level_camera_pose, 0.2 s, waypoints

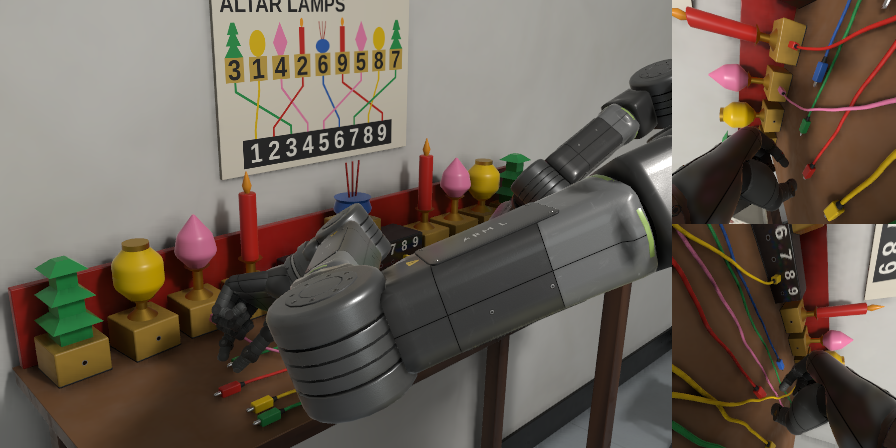R 342 419 1171, 50 76 41, -63 0 78, 9, tips 15 30 124, 16 64 125, 6 43 74, -10 40 66, -22 39 59. L -136 419 775, -50 76 -41, 64 0 -77, 9, tips 16 -30 124, 15 -64 125, 7 -43 74, -10 -41 66, -21 -39 60. Base. Camera 469, 0 30 95, 100 1 0
R585605543550576541437500578009t500500500i500500500m500500500r500500500l500500500 L466605444450576459564500423009t500500500i500500500m500500500r500500500l500500500 B500500500

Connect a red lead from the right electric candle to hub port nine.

R586606543550576541438500578009i499500500 L466606444451576458564500424009i501500500l500499500
